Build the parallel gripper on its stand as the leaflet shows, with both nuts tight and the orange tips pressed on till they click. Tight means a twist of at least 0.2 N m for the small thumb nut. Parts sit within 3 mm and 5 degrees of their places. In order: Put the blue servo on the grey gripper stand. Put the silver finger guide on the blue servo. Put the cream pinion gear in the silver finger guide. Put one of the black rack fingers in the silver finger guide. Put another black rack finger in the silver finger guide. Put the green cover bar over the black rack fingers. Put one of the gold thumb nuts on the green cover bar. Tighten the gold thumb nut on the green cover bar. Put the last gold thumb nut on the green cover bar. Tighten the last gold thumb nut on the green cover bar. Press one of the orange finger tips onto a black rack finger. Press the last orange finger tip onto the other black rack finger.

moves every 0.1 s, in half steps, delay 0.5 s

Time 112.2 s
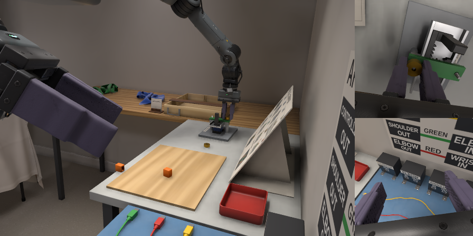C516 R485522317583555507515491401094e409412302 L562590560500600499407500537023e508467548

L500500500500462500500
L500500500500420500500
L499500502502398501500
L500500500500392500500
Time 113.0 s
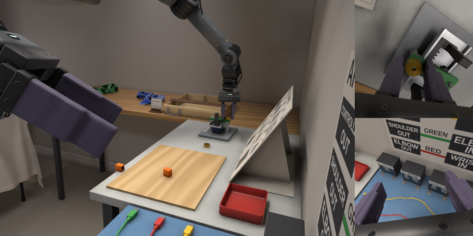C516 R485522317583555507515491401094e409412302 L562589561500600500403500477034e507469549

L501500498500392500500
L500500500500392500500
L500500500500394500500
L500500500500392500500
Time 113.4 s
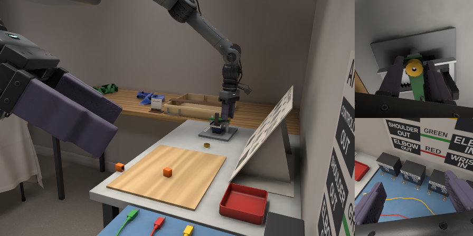C516 R485522317583555507515491401094e409412302 L562589561500600500443500418034e505472549

L500500500500392500500
L500500500500392500500
L500500500500392500500
L500500500500392500500
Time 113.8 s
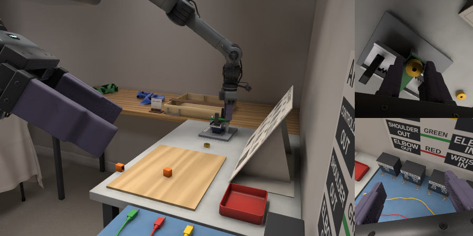C516 R485522317583555507515491401094e409412302 L562589561500600500531500405034e503476549

L500500500500394500500
L500500500500392500500
L500500500498392499500
L500500500500392500500
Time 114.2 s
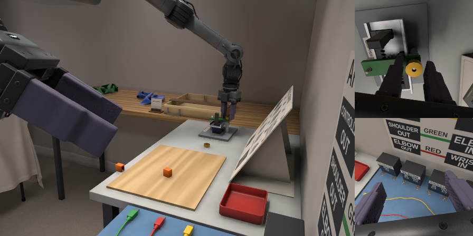C516 R485522317583555507515491401094e409412302 L562589561500600500591500459034e502479548

L500500500500392500500
L501500498500392500500
L497500501500392500500
L500500500500392500500
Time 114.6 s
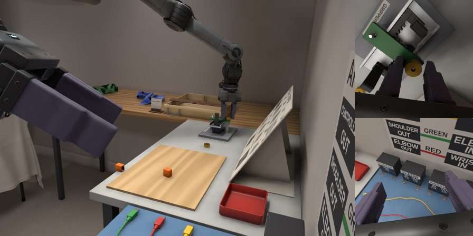C516 R485522317583555507515491401094e409412302 L562589561500600500596500529034e501481547

L500500500500392500500
L501498498498394499500
L500500500498394499500
L500500500500392500500
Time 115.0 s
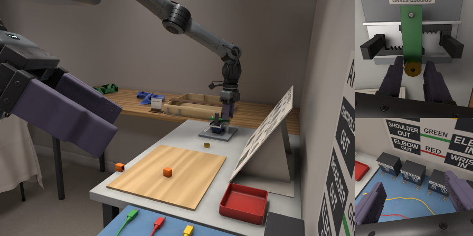C516 R485522317583555507515491401094e409412302 L562589560500600500543500590034e500484546

L500500500500392500500
L500500500500392500500e496504498
L500500500500392500500
L503498499500392500500
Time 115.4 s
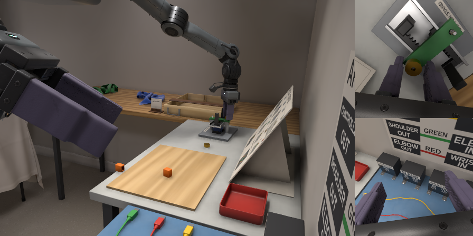C516 R485522317583555508515491401094e409412302 L562589561500600500463501593034e498486546

L497500501500392500500
L500500500500394500500
L500502500500408500500e485522495
L500500500500428500500e479528493
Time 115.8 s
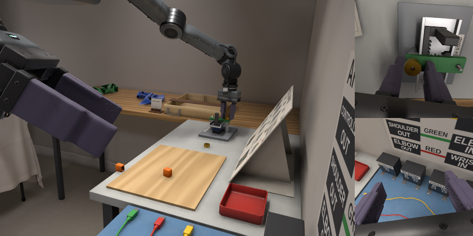C516 R485522317583555507515491401094e409412302 L562589561500600500403500526034e497488546

L501500498500438500500e475536486
L504500500501438498500
L502502501501430498500
L497502501500422500500
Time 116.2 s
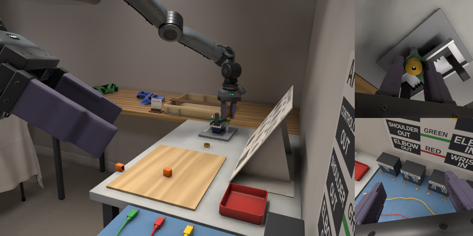C516 R485522317583555507515491401094e409412302 L562589560500600500411500454034e494491545

L496502500499440502500
L499500502500472500500
L503498503
L500500500503500499466
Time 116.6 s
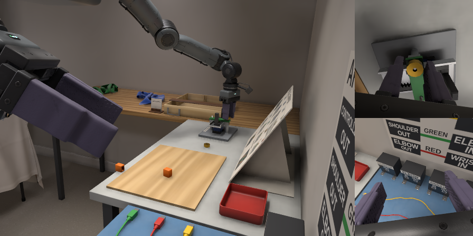C516 R485522317583555507515491401094e409412302 L563589560501600500439501421034e487501540

L501500498
L501500498500502500500
L502498501
hold
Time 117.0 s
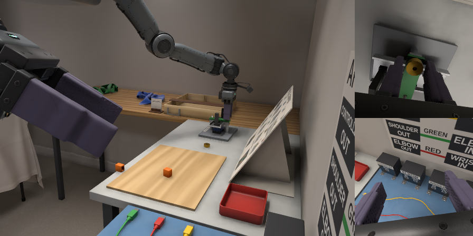C516 R485522317583555508515491401094e409412302 L562589561500600500464500407034e484507534

L502498501500528500500e501500498
L502498501500570500500e500502496
L502498501500596500500
L502498501500602500500
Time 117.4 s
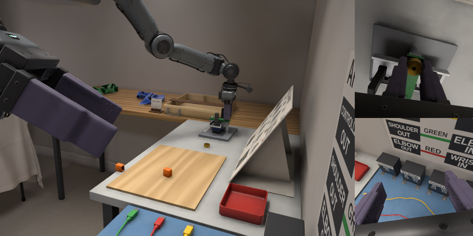C516 R485522317583555507515491401094e409412302 L562589560500600500463500407023e484507534

L502498501500604500500
L502498501500604500500
L500498500500602500500
L500498500500602500500
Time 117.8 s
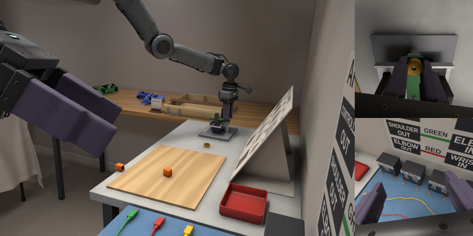C516 R485522317583555508515491401094e409412302 L562589561500600500420500440023e484507534

L500498500500604500500
L500498500500604500500
L498498499500604500500
L498498499500602500500
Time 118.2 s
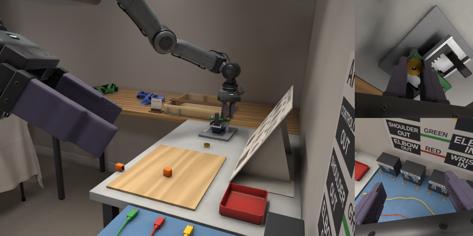C516 R485522317583555508515491401094e409412302 L562589561500600500400500504023e487501540

L497498501500602500500
L497498501500604500500
L497498501500604500500
L497498501500604500500
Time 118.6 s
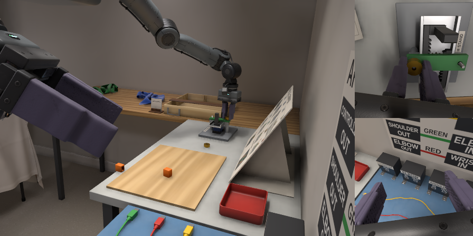C516 R485522317583555508515491401094e409412302 L563589560500600500441500580023e491496544

L497498503500604500500
L497498503502602501500
L498500504502602501500
L498500504502604501500
